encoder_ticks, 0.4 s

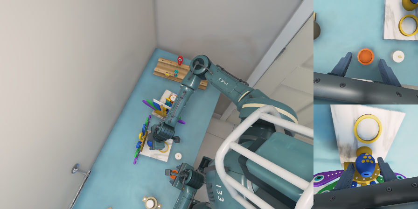R joints 73 31 -110 109 46 -58 66, 417 -66 64, 31 17 -94, -47 88 1, 55. L joints 26 22 -86 125 8 -102 -94, 247 30 52, 34 -1 -94, -5 -100 -1, 64. Torso joints 488. Base. Camera 253 124 1163, 19 -32 -93, -91 -42 -4
2881,2404,792,3285,2566,1387,2798,55,2345,2302,1065,3468,2135,886,975,64,488,0,0,2048

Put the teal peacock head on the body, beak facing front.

2968,2477,836,3401,2650,1297,2851,40,2346,2302,1065,3468,2136,886,975,64,488,0,0,2048
